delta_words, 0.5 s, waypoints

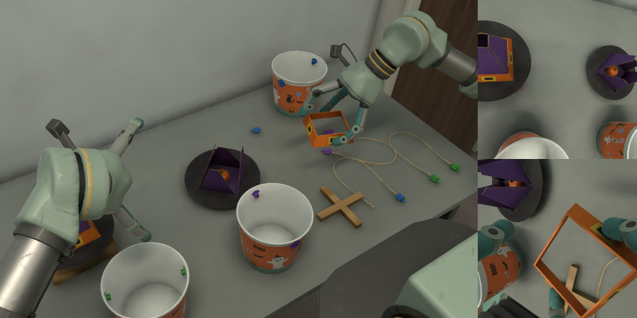R 192 648 750, -58 81 -9, 80 59 12, 91, tips 0 -52 147, 47 27 147, -47 27 147. L -196 565 494, -9 74 67, 42 -58 70, 142, tips 0 104 131, 90 -52 133, -90 -52 133. Base. Camera 1594, 1 72 70, 100 -2 0

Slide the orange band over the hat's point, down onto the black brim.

R left 201 up 21 near 74 cw 18 tipleft 2 close 3t500500500i498499500m502499500 L left 1 near 1i500501500m500500500 B500500500
